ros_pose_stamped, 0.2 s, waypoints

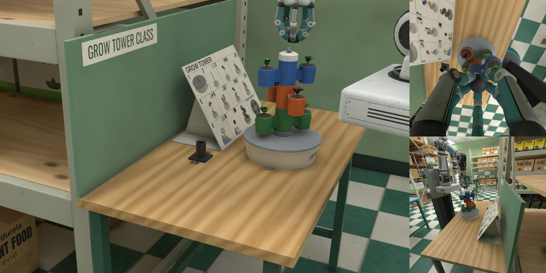R 480 -139 382, 1 -1 -100, -88 48 -1, 28, tips 0 -20 147, 20 -6 146, 14 18 147, -14 19 147, -20 -6 146. Base. Camera -259 1232 655, 57 -73 -37, -78 -62 2
pose: {position: {x: 0.4801, y: -0.1388, z: 0.3822}, orientation: {x: -0.512, y: 0.859, z: -0.006, w: 0.000}}
gripper: {position: 0.0280}
thumb: {thumb_x: 0.0000, thumb_y: -0.0199, thumb_z: 0.1469}
index: {index_x: 0.0199, index_y: -0.0061, index_z: 0.1464}
middle: {middle_x: 0.0137, middle_y: 0.0185, middle_z: 0.1467}
ring: {ring_x: -0.0135, ring_y: 0.0189, ring_z: 0.1465}
little: {little_x: -0.0203, little_y: -0.0059, little_z: 0.1458}
base: {forward: 0.0000, left: 0.0000, turn_left: 0.000}

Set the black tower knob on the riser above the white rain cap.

pose: {position: {x: 0.4739, y: -0.1037, z: 0.3843}, orientation: {x: -0.539, y: 0.843, z: 0.000, w: -0.001}}
gripper: {position: 0.0144}
thumb: {thumb_x: 0.0000, thumb_y: -0.0020, thumb_z: 0.1373}
index: {index_x: -0.0022, index_y: 0.0006, index_z: 0.1334}
middle: {middle_x: -0.0012, middle_y: -0.0015, middle_z: 0.1331}
ring: {ring_x: 0.0019, ring_y: -0.0003, ring_z: 0.1335}
little: {little_x: 0.0007, little_y: 0.0003, little_z: 0.1338}
base: {forward: 0.0002, left: 0.0002, turn_left: 0.000}
